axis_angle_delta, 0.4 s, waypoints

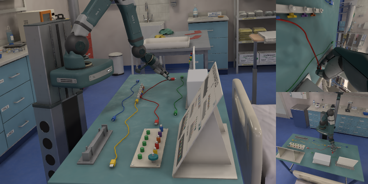R 370 370 82, 75 4 -66, -26 94 -23, 3, tips 15 34 124, 17 59 125, 6 45 63. Base. Camera 1035 -1273 554, -45 85 -29, 89 44 -8

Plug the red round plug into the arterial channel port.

position: 4.7 -10.1 -0.3; rotation: -0.89 -0.33 -0.31 10.8; gripper: 0.0; thumb: 0.3 2.6 -1.1; index: 0.4 -2.6 -1.2; middle: 0.0 0.0 0.0
base: 0.0 0.0 0.0
